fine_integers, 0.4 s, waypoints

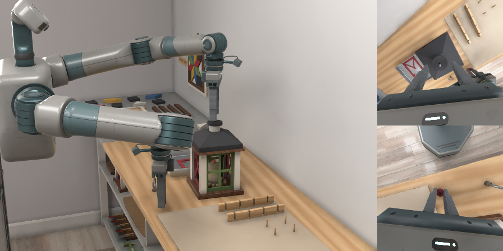R 472 -140 30, 0 -1 -100, 34 94 -1, 21. L 702 -10 293, 0 -1 -100, -39 -92 0, 76. Base. Camera 89 -1940 918, 25 92 -31, 97 -26 -1
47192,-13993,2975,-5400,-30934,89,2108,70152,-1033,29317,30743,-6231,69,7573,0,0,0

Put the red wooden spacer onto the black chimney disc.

50013,-18897,8975,-5403,-30952,36,0,64098,-436,31317,31319,-2200,47,7573,-40,5,2
